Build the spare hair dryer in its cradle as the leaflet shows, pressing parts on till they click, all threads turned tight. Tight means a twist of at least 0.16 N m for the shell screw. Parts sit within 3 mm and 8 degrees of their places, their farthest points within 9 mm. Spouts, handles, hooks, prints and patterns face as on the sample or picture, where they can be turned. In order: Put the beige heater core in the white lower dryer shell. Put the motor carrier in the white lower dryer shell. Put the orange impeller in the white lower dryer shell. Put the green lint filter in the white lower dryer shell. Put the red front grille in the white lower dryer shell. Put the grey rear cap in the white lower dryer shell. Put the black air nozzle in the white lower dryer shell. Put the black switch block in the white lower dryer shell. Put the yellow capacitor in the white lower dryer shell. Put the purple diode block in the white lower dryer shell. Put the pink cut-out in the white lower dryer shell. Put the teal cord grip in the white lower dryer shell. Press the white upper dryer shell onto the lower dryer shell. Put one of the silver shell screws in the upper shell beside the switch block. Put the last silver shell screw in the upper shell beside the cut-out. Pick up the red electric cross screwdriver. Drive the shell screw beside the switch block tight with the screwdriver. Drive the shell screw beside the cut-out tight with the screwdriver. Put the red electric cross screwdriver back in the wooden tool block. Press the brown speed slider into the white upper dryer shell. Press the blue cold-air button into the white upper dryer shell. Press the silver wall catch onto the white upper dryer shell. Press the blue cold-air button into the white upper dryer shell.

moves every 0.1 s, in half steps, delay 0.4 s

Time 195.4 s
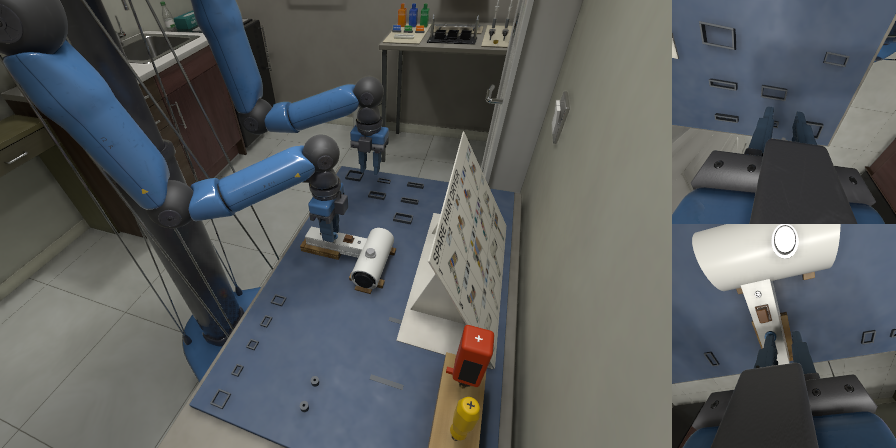C542 R484659411500600500463500407024e408613395 L513656476500600500407500537030e436615490

R473492406
R477502421
R485514448
R493522473
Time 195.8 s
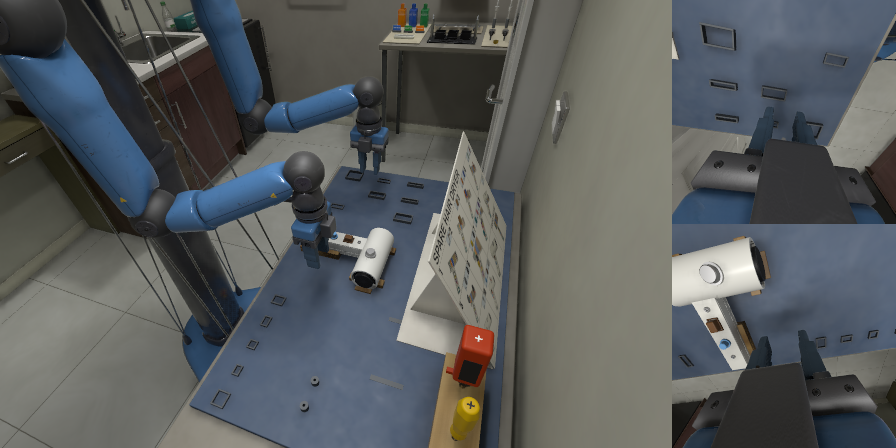C542 R478654388500600501463501407040e401614391 L513656475500600500407500537030e436615490

R498516490
hold
hold
hold
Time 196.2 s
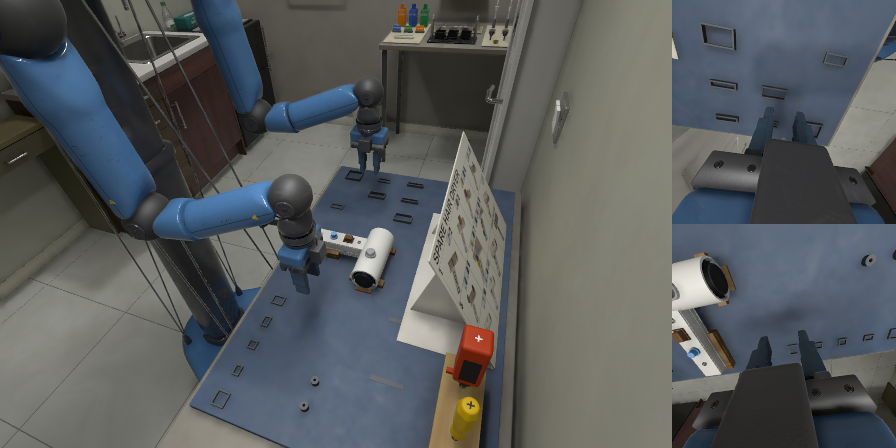C542 R474655373500600501463501407040e398615389 L513656476500600500407500537030e436615490

hold
hold
hold
hold
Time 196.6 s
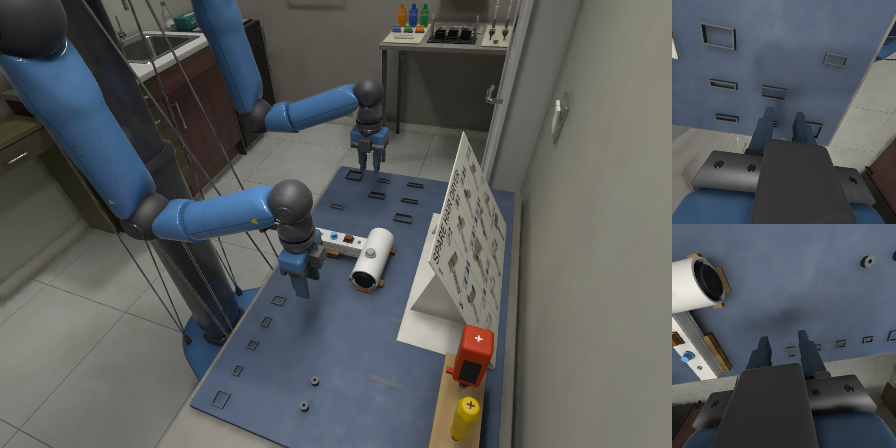C542 R474657373500600500463500407040e397615389 L513656476500600500407500537030e436615490

hold
hold
hold
hold
